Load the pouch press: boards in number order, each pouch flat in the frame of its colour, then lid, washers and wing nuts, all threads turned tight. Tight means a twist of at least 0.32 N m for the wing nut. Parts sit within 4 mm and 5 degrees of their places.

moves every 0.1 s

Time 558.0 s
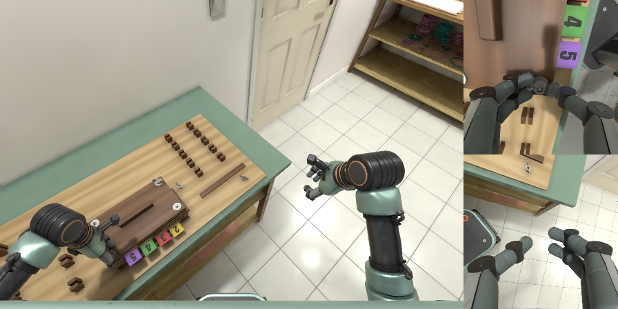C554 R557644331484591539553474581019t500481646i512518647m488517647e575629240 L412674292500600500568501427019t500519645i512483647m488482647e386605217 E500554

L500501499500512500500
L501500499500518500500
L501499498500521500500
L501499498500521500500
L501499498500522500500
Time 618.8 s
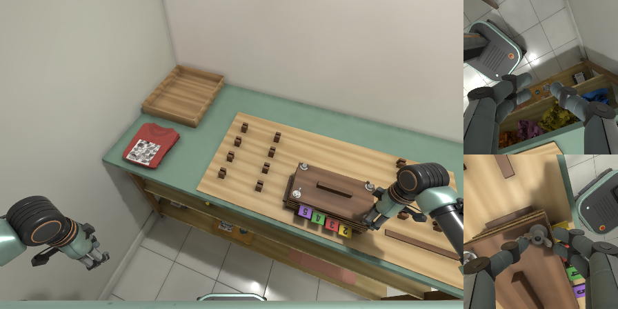C554 R608673315500600500437499423030t500476645i512523646m488523647e615607236 L409663290500600500439500579023t500521646i512481647m488480647e367582225 E500554

R489500472500498500500
R477500483500498500500
R472500499500498500500t500505499
R474499514500497501500t500506499
R487499525500497501500t500506499
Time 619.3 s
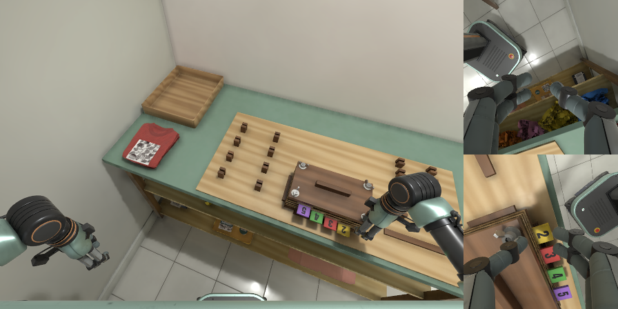C554 R600673312500600500439500420029t500477645i512523646m488523647e611611234 L409663290500600500439500579023t500521646i512481647m488480647e367582226 E500554

R503499527
R518500519500498500500
R527500505500497500500t500497501
R527500488t500496501
R519500475501498500500t500495501
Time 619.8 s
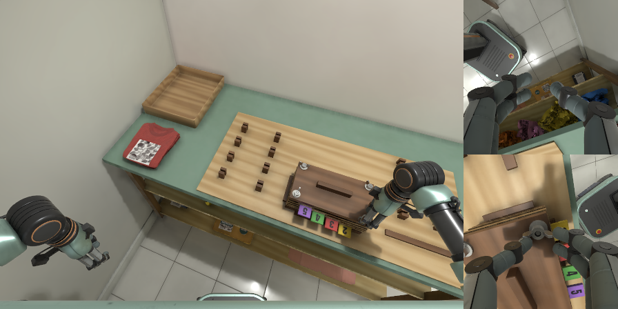C554 R608673317499600499443499418026t500480645i512523646m488523647e614609238 L409663290500600500439501579023t500521646i512481647m488480647e368582225 E500554

R503500470500498500500t500495501
R487500473500498500500t500498501
R476500486500498500500
R472500500499498500500
R475500516500497502500t500506499
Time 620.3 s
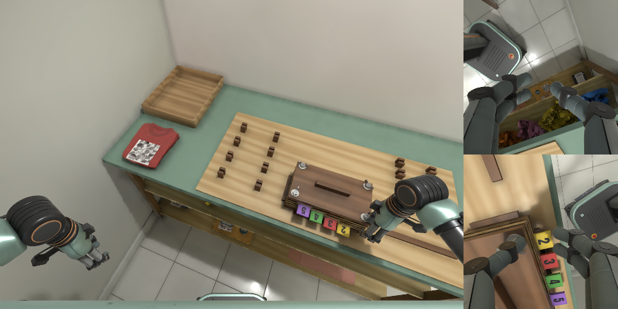C554 R602673310501600500446500416033t500473646i512523646m488523647e614607232 L409662290500600500439500579023t500521646i512481647m488480647e367582227 E500554

R487500526500497501500t500504499
R504499526500497500500t500502499
R519500518500497500500t500499500
R527500502t500497500
R528500486500498500500t500496501
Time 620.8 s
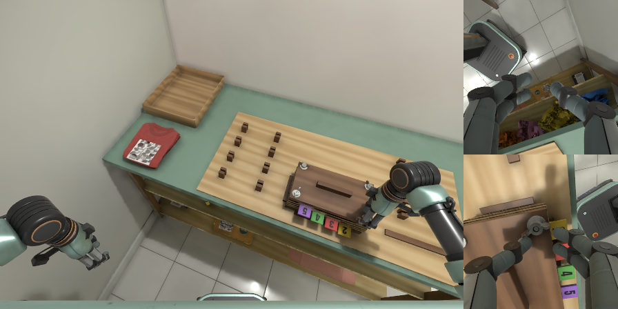C554 R606673318500600499450499414026t500480645i512523646m488523647e612611239 L409663290501600500439501579023t500521646i512481647m488480647e368582225 E500554

R516500474500498500500
R501500471500498500500t500496501
R485500478500498500500
R477499489500498500500t500502500
R481499496
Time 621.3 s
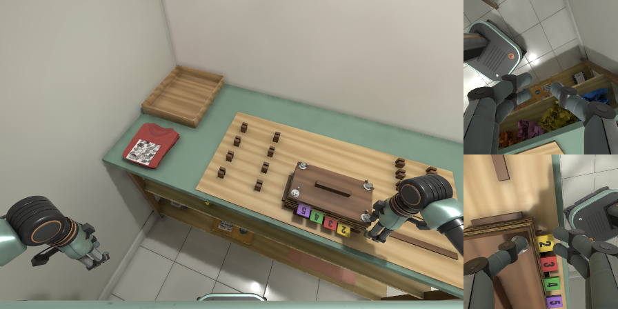C554 R606673309501600499453500412034t500471646i512523646m488523647e617605232 L409663290500600500439500579023t500521646i512481647m488480647e367582226 E500554

Rt500505499
Rt500503499
Rt500503499
Rt500503499
R498499499t500503499
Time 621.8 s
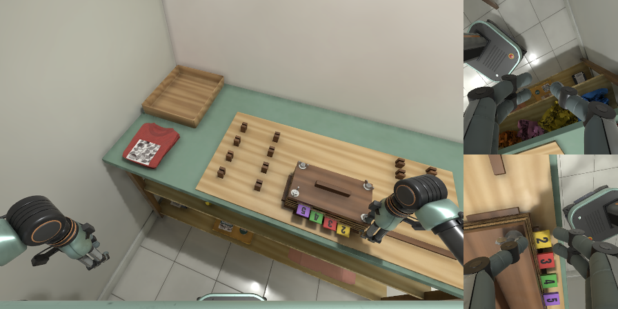C554 R604673309500600500453500412031t500475646i512523646m488523647e616606231 L409663290500600500439500579023t500521646i512481647m488480647e368582226 E500554

R498497499
R498489500t500503500
R499483505t500505500i500496500m500495500
R504486516
R508493525i500496500m500495500
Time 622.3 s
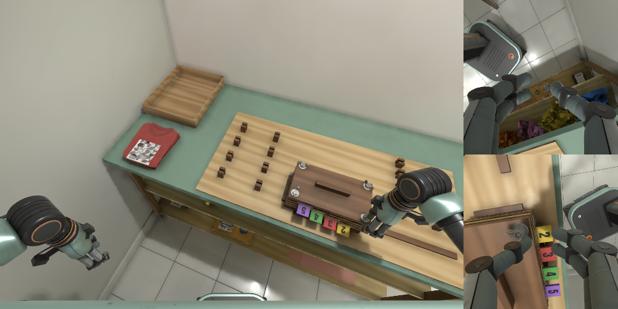C554 R604669312500600500453500412023t500480645i512521646m488520647e618605234 L409663290500600500439500579023t500521646i512481647m488480647e368582226 E500554

R508497524t500504499m500497499
R505499517t500500501i500500501m500499500
R502500507t500503499i500497499m500497499
R501499501t500499500i500499500m500500501
Rt500499500i500499500
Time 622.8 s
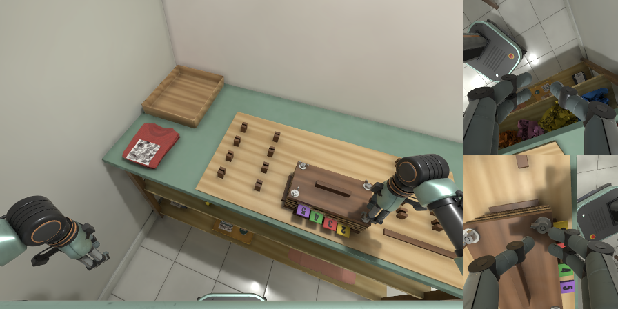C554 R606668320500600499453499412017t500483645i512518646m488517646e613609241 L409663290500600500439500579023t500521646i512481647m488480647e368582226 E500554

Rt500498501
R500500499
R500502498500503500500
R500503497500506500500
R501503497501507500500
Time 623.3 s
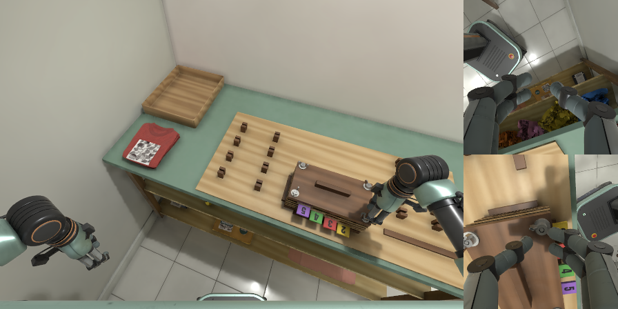C554 R607669319500600499450499414019t500481646i512518647m488518647e613610240 L409663290500600500439500579023t500521646i512481647m488480647e368582226 E500554

R501504497501506500500
R501506498
R500509499
R500509500
R500507499500502500500
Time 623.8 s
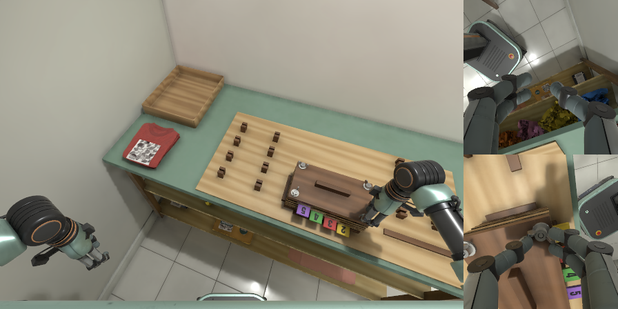C554 R607673319500600500445500416019t500481646i512518647m488518647e612611240 L409663290500600500439500579023t500521646i512481647m488480647e368582226 E500554

R500504499500506500500
R501501499500512500500
R501500499500516500500
R501499499500517500500
R501499499500517500500
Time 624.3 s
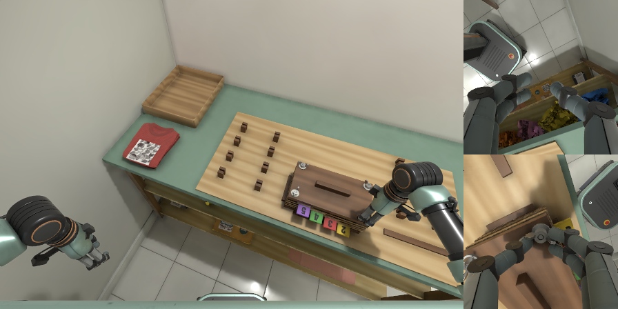C554 R607674319500600500429500430019t500481646i512518647m488518647e611612240 L409663290500600500439500579023t500521646i512481647m488480647e368582226 E500554

R501499499500518500500
R502500499500518500500
R502500499500518500500
R501499499500518500500
R501499499500518500500
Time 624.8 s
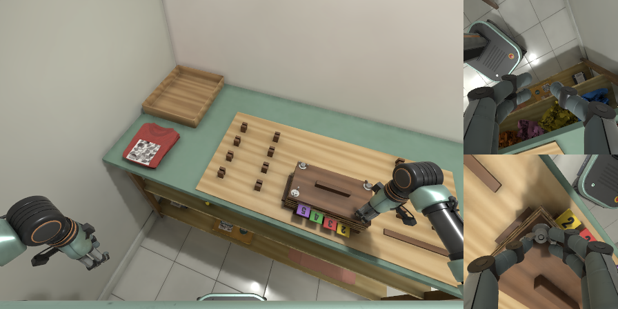C554 R607674319500600500410500456019t500481646i512518647m488518647e611611240 L409663290500600500439500579023t500521646i512481647m488480647e368582226 E500554

R501499499500518500500
R501499499500518500500
R501499499500518500500
R501500499500518500500
R501500499500517500500
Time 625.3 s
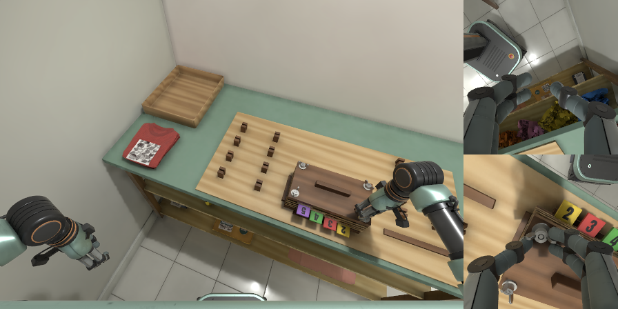C554 R608674320500600500401500488019t500481646i512518647m488518647e611611240 L409663290500600500439500579023t500521646i512481647m488480647e368582226 E500554

R501499499500518500500
R502499499500518500500i500499500
R501499499500517500500
R501499499500518500500
R501499498500518500500
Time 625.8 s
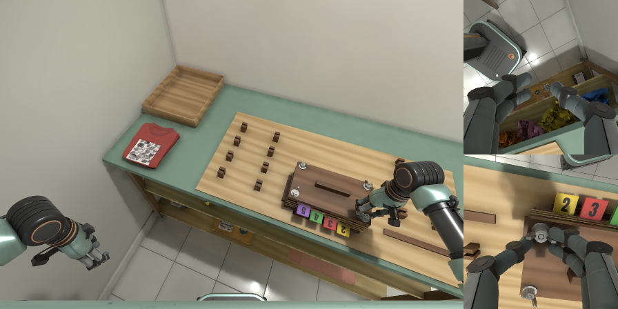C554 R608674320500600500402500520019t500481646i512518647m488518647e611611240 L409663290500600500439500579023t500521646i512481647m488480647e368582226 E500554

R501500498500518500500
R501500499500517500500
R501499499500518500500
R501499498500518500500
R501499498500517500500
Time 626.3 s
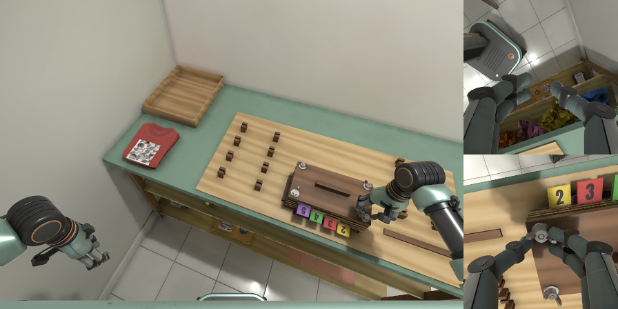C554 R609674319500600500414500551019t500481646i512518647m488518647e612611240 L409663290500600500439500579023t500521646i512481647m488480647e368582226 E500554

R501499499500517500500
R501499499500518500500
R501499498501518500500i500498500
R501500498501518500500
R501500499500517500500t500500499
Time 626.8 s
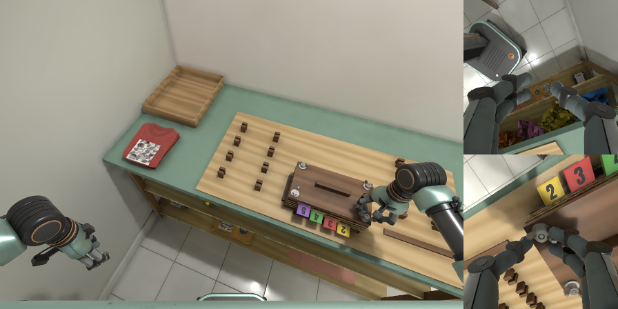C554 R609674319500600500434500575019t500481646i512518647m488518647e612610240 L409663290500600500439500579023t500521646i512481647m488480647e368582226 E500554

R501500499500517500500i500498499
R501499498500518500500
R501499498500518500500i500499499
R501499498500517500500
R501499498500518500500
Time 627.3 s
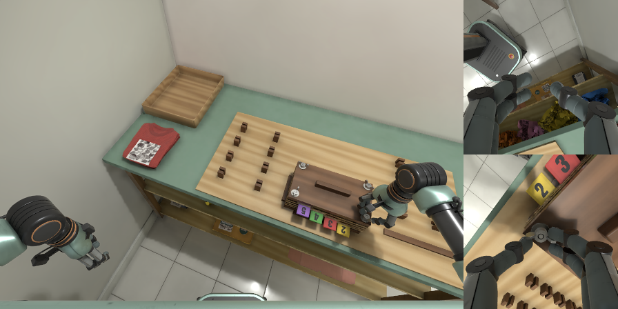C554 R609674319500600500462500592019t500481645i512517646m488518647e613610240 L409663290500600500439500579023t500521646i512481647m488480647e368582226 E500554

R501499498500518500500t500500501
R501499498500518500500
R501499498500518500500t500501501
R501499498500517500500
R501499498500517500500
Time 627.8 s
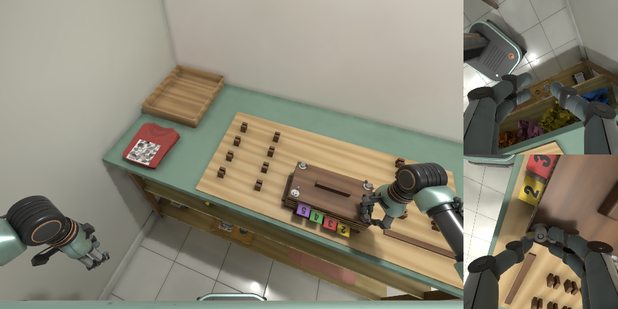C554 R610674318500600500493500600019t500481646i512517646m488518647e613610239 L409663290500600500439500579023t500521646i512481647m488480647e368582226 E500554

R501499498500518500500
R500499498500518500500
R500499498500518500500t500500499
R500499498500518500500
R501499498500518500500
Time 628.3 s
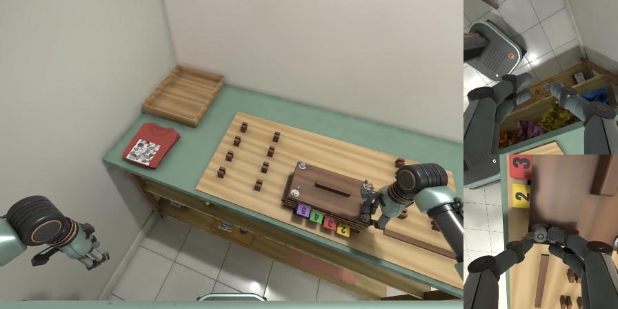C554 R609674318500600499526501597019t500482645i512517646m488518647e613610239 L409663290500600500439500579023t500521646i512481647m488480647e368582226 E500554

R500499498501518499500i500500501
R500499498500518499500
R500499498500518500500
R500500498500518501500
R500500498500518500500
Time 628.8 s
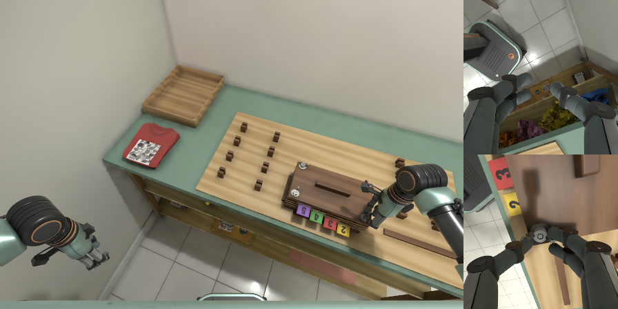C554 R609674317500600500555500583019t500481645i512517647m488518647e613610238 L409663290500600500439500579023t500521646i512481647m488480647e368582226 E500554

R500499498500518500500i500501500
R500499498500518500500t500500501
R500500498500517500500
R500500498500518500500
R500500498500518500500i500501500
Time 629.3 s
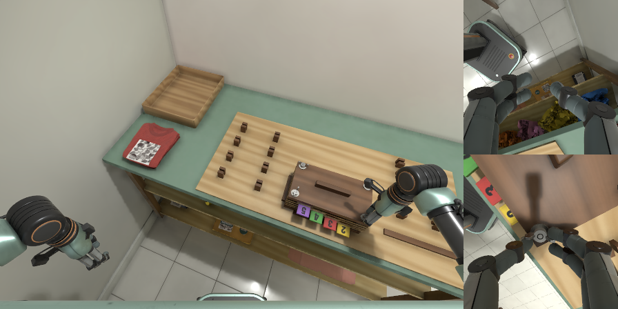C554 R609674317500600499579500562019t500481646i512517647m488518647e613610238 L409663290500600500439500579023t500521646i512481647m488480647e368582226 E500554

R500499498500516500500
R500500498500511500500
R501500498500506500500t500500499i500501499
hold
R501499499
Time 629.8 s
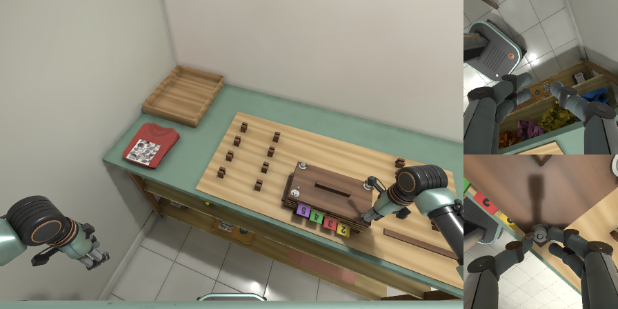C554 R609674317500600499588501547019t500481645i512517646m488518647e614609238 L409663290500600500439500579023t500521646i512481647m488480647e368582226 E500554

hold
Ri500501501
hold
Ri500502501
R500499499500502500500
R500499498500507500500
R500499498500511500500
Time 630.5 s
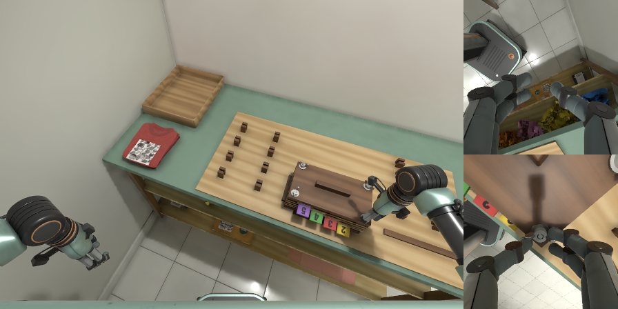C554 R609674317500600499591501542019t500481645i512517646m488518647e613610238 L409663290500600500439500579023t500521646i512481647m488480647e368582226 E500554

R500499498500515500500t500500501
R500499498500517500500
R500499498500518500500
R500500499500518499500
R500500499500519499500t500501500
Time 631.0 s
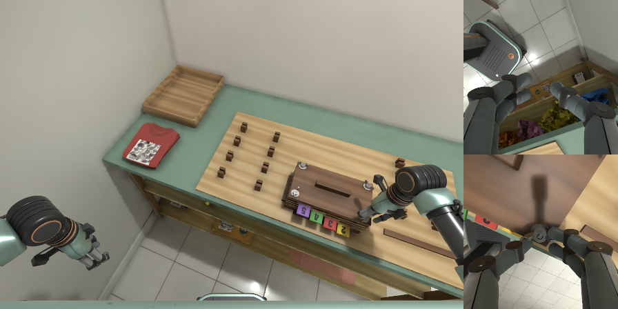C554 R608674317500600499599500513019t500481646i512517646m488518647e613610238 L409663290500600500439500579023t500521646i512481647m488480647e368582226 E500554

R500499499501519500500
R500499499501518500500
R500500499500518500500
R500500499500518500500t500501499
R500499499500518500500i500502501
